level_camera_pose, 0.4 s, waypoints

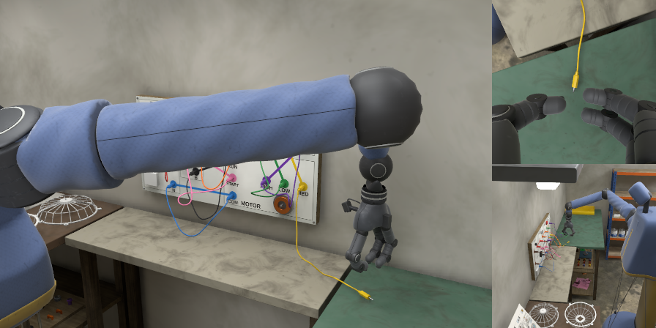R 303 613 1110, 0 100 0, 76 0 65, 21, tips 0 -22 158, 15 21 160, -15 21 160. Base. Camera 1526, 0 29 96, 100 1 0
R576653527500600500576500565021t500500500i500500500m500500500 B500500500

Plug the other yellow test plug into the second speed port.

R572677533501600500576500565020i500501500
